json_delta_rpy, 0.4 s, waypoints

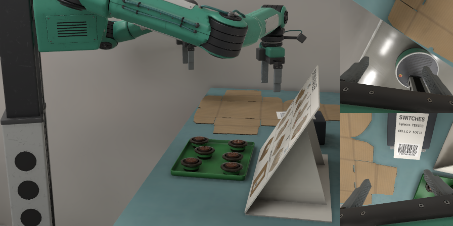R 646 -107 1050, 0 0 -100, 0 -100 0, 110. L 470 363 1029, 0 0 -100, 0 -100 0, 110. Base. Camera 82 -1764 1475, 14 95 -29, 99 -15 -2

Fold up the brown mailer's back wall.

{"right": {"position": {"x": 3.3, "y": 4.4, "z": -1.5}, "rotation": {"roll": -0.2, "pitch": 0.1, "yaw": 0.1}}, "left": {"position": {"x": 3.3, "y": 4.1, "z": -3.0}, "rotation": {"roll": -0.1, "pitch": 0.1, "yaw": 0.1}}, "base": {"forward": -7.0, "left": -26.4, "turn_left": 1.7}}
